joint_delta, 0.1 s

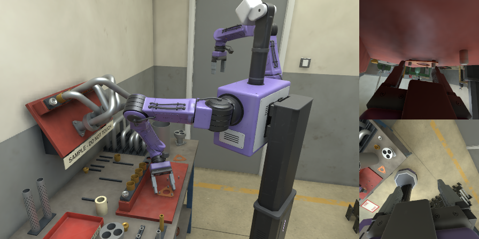R joints 169 2 -19 90 30 -94 8, 468 -379 1267, 0 0 -100, 0 -100 0, 94. L joints 96 35 35 103 -39 -99 54, 278 298 839, -67 38 -64, -50 -87 0, 72. Torso joints 821. Base. Camera -348 932 1523, 61 -71 -36, -75 -66 2

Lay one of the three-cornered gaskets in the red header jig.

R501500500497502495502500 L491502506495494499501490 T498 B500500500
